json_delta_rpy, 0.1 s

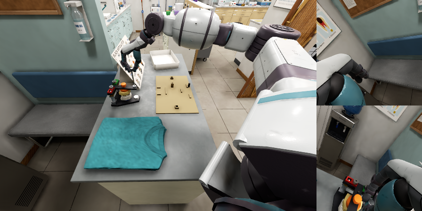R 694 -410 240, 7 5 -100, 81 58 9, 5, tips 21 47 152, 33 72 154, 9 72 154. L 721 175 466, 1 0 -100, -100 0 -1, 119, tips 22 14 152, 30 -130 154, 6 -130 154. Base. Head -47 45. Camera 166 -59 575, 48 -51 -71, -73 -68 0

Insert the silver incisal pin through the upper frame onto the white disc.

{"right": {"position": {"x": 0.0, "y": 0.1, "z": -1.2}, "grip": 0.00}}
